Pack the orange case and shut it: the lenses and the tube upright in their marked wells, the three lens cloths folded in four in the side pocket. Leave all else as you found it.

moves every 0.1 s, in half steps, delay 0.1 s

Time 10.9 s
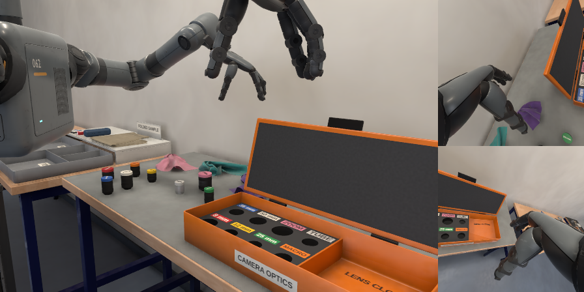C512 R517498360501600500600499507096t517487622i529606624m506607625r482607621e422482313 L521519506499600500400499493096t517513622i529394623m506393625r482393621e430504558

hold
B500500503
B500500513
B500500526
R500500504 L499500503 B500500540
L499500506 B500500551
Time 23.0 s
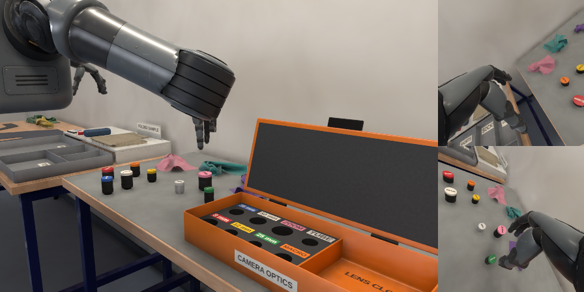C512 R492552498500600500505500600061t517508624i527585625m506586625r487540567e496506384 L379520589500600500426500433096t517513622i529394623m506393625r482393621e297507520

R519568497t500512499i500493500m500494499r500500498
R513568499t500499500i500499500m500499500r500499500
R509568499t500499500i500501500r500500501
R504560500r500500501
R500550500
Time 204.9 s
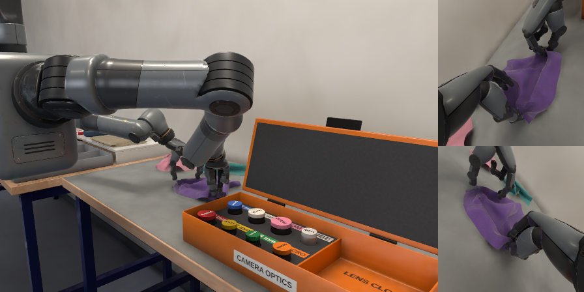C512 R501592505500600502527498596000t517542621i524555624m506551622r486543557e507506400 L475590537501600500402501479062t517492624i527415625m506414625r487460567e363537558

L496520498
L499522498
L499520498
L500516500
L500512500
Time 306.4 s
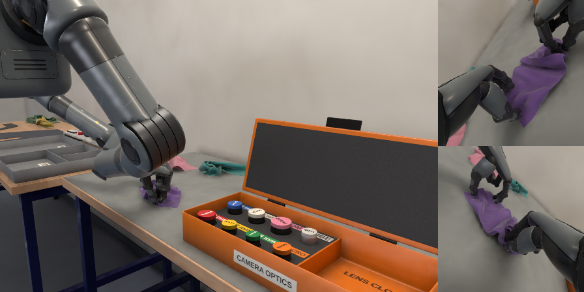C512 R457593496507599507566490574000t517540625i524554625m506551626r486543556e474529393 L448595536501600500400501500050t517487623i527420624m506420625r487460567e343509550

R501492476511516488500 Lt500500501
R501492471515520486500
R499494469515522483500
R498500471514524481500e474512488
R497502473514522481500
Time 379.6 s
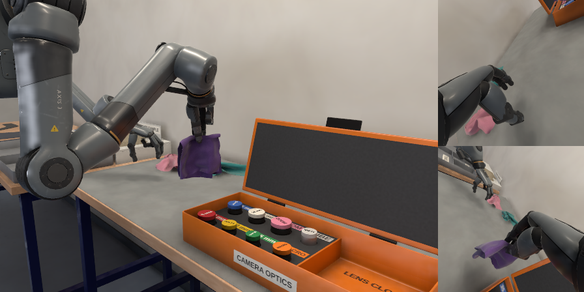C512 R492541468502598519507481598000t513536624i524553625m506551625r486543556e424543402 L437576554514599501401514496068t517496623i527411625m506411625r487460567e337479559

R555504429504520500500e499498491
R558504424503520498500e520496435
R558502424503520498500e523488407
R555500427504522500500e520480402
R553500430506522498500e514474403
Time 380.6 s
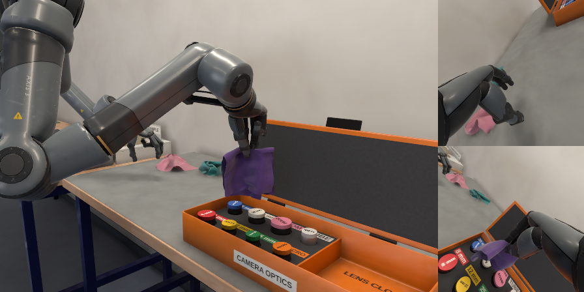C512 R522542430513596525542472586000t513536624i524553625m506552625r486543556e430536376 L437576554514599501401514496068t517496623i527411625m506411625r487460567e337479559

R561504435505518497500
R561506435505518497500
R564508437505518497500
R565510439505516497500
R567510441504514495500e535498503
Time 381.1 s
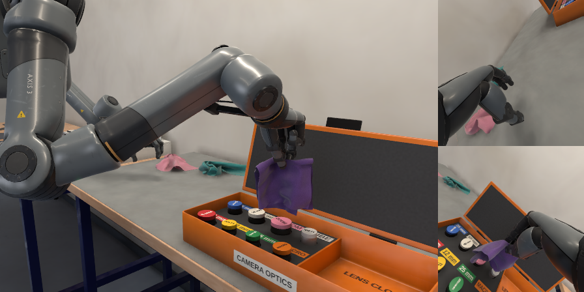C512 R539543413520594527555466577000t513536624i524552625m506552625r486543556e437536375 L437576554514599501401514496068t517496623i527411625m506411625r487460567e337479559

R567510445504514495500
R567512445504514495500
R569512444504514495500
R569510444504514495500
R565510446504514495500
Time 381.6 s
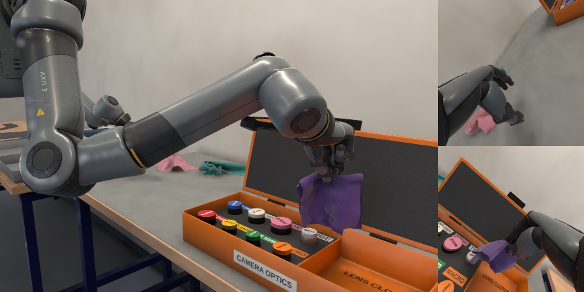C512 R558546398527592529562461568000t513536624i524552625m506552625r486543556e448534375 L437576554514599501401514496068t517496623i527411625m506411625r487460567e337479559

R555510455504512495500
R544508465504510495500
R533504474
R521504482501504497500
hold
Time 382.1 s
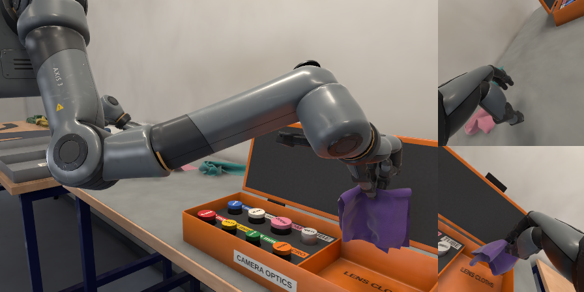C512 R570548388532590530566456561000t513536624i524552625m506552625r486543556e456531374 L437576554514599501401514496068t517496623i527411625m506411625r487460567e337479559

R502500499500502500500
hold
hold
hold
hold
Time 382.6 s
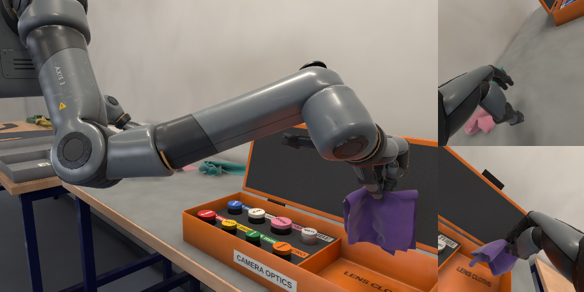C512 R571548387533590529567456560000t513536624i524552625m506552625r486543556e456531374 L437576554514599501401514496068t517496623i527411625m506411625r487460567e337479559

hold
hold
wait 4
R500504500
R501512502
R503518505502500499500
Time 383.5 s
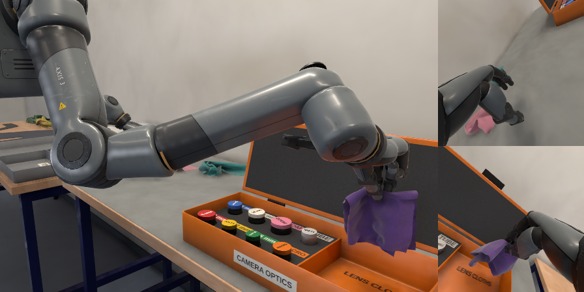C512 R571549387533590529567456560000t513536624i524552625m506552625r486543556e456531375 L437576554514599501401514496068t517496623i527411625m506411625r487460567e337479559

R503524505
R504530507502500496500
R506536506502500496500
R506536506502500496500
R507536507502500496500
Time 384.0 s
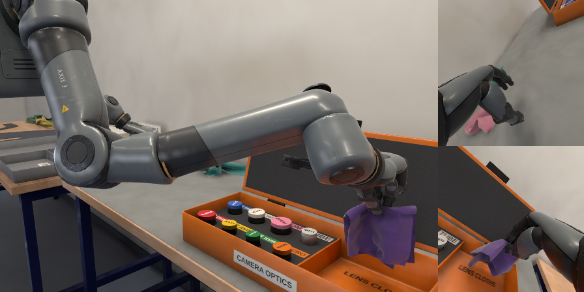C512 R573557389535588531566453559000t513536624i524552625m506552625r486543556e456532377 L437576554514599501401514496068t517496623i527411625m506411625r487460567e337479559

R505538508503500498500
R504540507503500498500
R503538505
R502538503501500497500
R500538500
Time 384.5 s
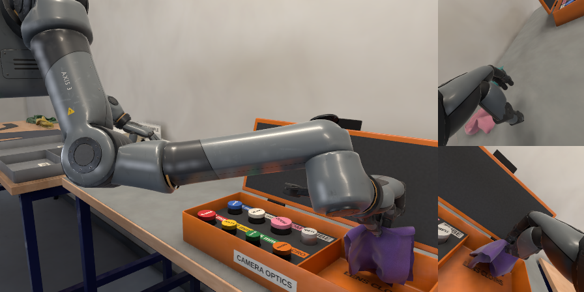C512 R574568391537587533564450558000t513536624i524552625m506552625r486543556e458533380 L437576554514599501401514496068t517496623i527411625m506411625r487460567e337479559

R495538496
R491534489498502501500
R486532485498502504500
R483530485498500504500
R480530484496500505500
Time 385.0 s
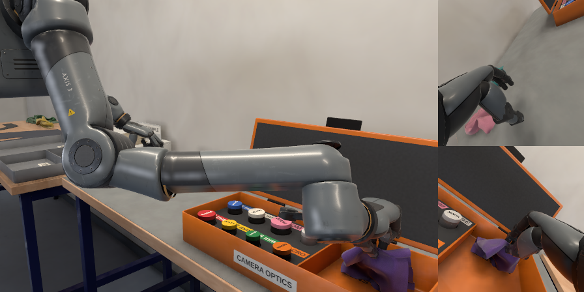C512 R571577388536588532565452558000t513536624i524552625m506552625r486543556e457534381 L437576554514599501401514496068t517496623i527411625m506411625r487460567e337479559

R480528484494500506500
R480528484494500506500
R482528483492500510500
R482528483489500512500
R484522486489500512500
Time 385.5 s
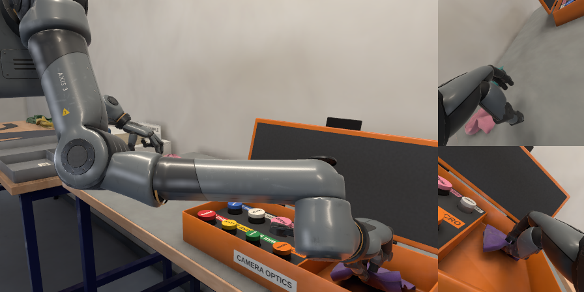C512 R566585383529592526569461561000t513536624i524552625m506552625r486543556e455533379 L437576554514599501401514496068t517496623i527411625m506411625r487460567e337479559

R486518490492500510500
R492512491493500507500
R493510493494500506500
hold
R499502498
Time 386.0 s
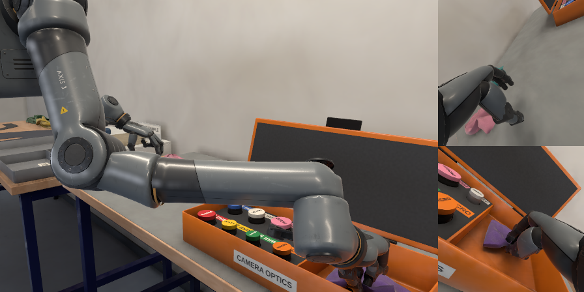C512 R564588381523595521571469563000t514536624i524552625m506552625r486543556e454533377 L437576554514599501401514496068t517496623i527411625m506411625r487460567e337479559

hold
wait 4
R500500500498500501500t505519493i499491496m500492495
R499502498497500502500t504510496i500499498m500499497r500499503
R499502498496500505500t503497499i501514501m500511499r500499505
R499502498496500505500t503489500i501515501m500516500r500497508
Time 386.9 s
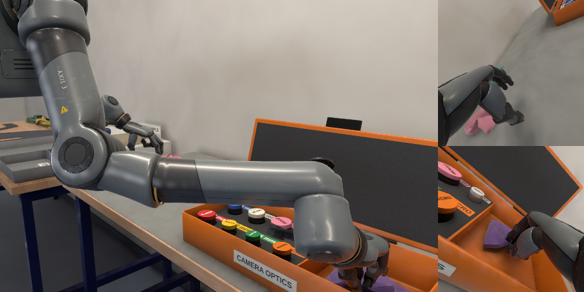C512 R564589381522596519571471564001t514536623i524554625m506553624r487542558e454533377 L437576554514599501401514496068t517496623i527411625m506411625r487460567e337479559

R498500501496500505500t502486501i501515500m500516501r500498507
R498502501t501490501i501507499m500509501r500499505
R500502500498500504500t500496500m500503500e504502507
R500502500496500505500
R500502500496500505500
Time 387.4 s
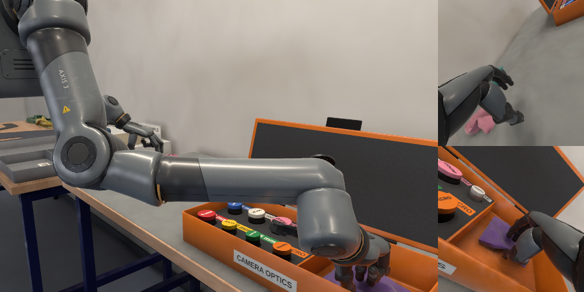C512 R563589381517597516573477565029t517524623i526569625m506569624r487540566e456533378 L437576554514599501401514496068t517496623i527411625m506411625r487460567e337479559

R500500500495500503500
hold
hold
hold
R500490500t500497500i500503500m500503500
